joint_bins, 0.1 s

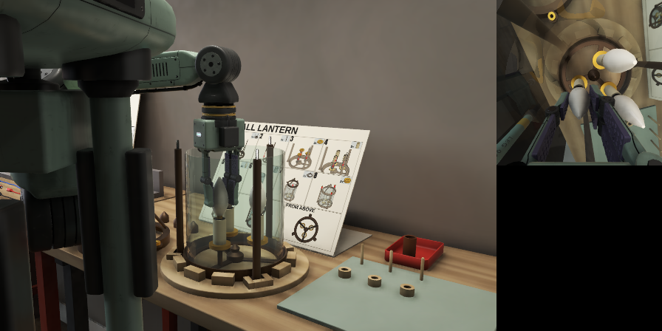R joints -37 115 60 130 52 94 -142, 455 -189 158, 0 0 -100, 65 -76 0, 33. Torso joints 608. Base. Camera -378 -348 367, 98 12 -18, 12 -99 0

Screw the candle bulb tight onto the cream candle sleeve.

134 118 125 128 133 137 155 61 128 128 128 128
